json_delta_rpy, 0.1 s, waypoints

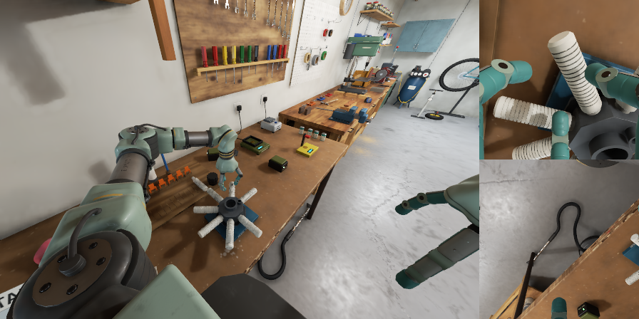R 365 -116 374, 0 0 -100, 0 100 0, 142, tips 0 -82 147, 71 41 147, -71 41 147. L 485 427 101, -3 -2 -100, 68 -73 0, 56, tips 0 35 147, 32 -17 147, -32 -17 147. Base. Head 38 36. Camera 96 55 630, 64 50 -59, 61 -79 0

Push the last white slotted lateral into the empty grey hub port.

{"right": {"position": {"x": -0.6, "y": -0.2, "z": 0.2}, "rotation": {"roll": 0.0, "pitch": -0.1, "yaw": 0.0}}, "left": {"position": {"x": -6.3, "y": 27.7, "z": 11.5}, "rotation": {"roll": 1.3, "pitch": 0.0, "yaw": 34.3}, "grip": 0.38, "thumb": {"thumb_x": 0.0, "thumb_y": 0.0, "thumb_z": 0.2}, "index": {"index_x": -2.0, "index_y": 0.0, "index_z": 0.0}, "middle": {"middle_x": 2.0, "middle_y": 0.0, "middle_z": 0.0}}, "base": {"forward": -0.4, "left": -0.3, "turn_left": 0.0}, "head": {"pan": -0.3, "tilt": 0.0}}
